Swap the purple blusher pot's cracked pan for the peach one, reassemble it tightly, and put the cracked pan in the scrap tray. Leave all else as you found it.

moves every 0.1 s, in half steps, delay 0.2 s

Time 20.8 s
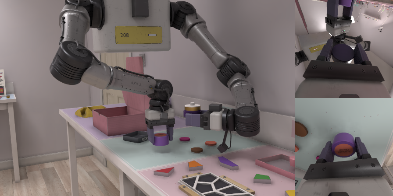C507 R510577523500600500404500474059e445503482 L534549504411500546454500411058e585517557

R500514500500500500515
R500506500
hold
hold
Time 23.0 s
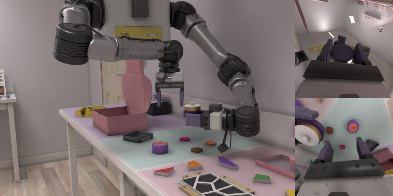C507 R524535512500600500402500522066e452485474 L534549504411500546454500411058e585517557

R555496458500522500500
R541500469500516500500
R521500482498510498500
R509500494
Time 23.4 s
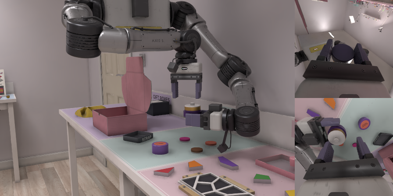C507 R534533504499600501407499537066e459483475 L534549504411500546454500411058e585517557

hold
hold
R498516500500500500497
R500532500
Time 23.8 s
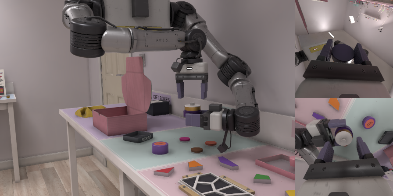C507 R536533502500600500408500540066e460483475 L534549504411500546454500411058e585517557

R500538500
R500534500
R500526498
R500516500500498500460
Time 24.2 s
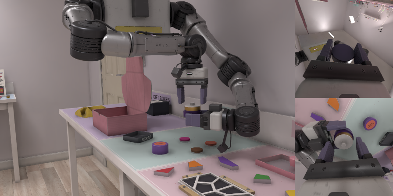C507 R536539502500600500408500540063e459487476 L534549504411500546454500411058e585517557

R500506500500498500460
R500502500500498500460
R500502500500500500490
R500502500500500500490
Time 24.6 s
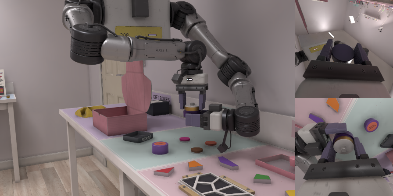C507 R536542502500600500408500539052e459488477 L534549504411500546454500411058e585517557

R500500500500500500490
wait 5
R500498500
R500494500
R500488500
R500484500
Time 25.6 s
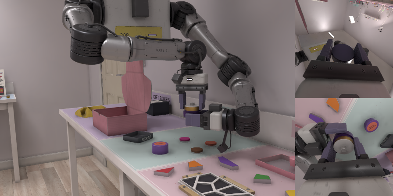C507 R536541502500600500408500539052e459487476 L534549503411500546454500411058e585517557

R500478502
R500472502
R500468502
R500476498
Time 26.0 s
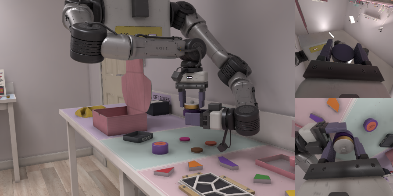C507 R536538503500600500408500539052e459486476 L534549504411500546454500411058e585516557

R500484498
R500494500
hold
hold
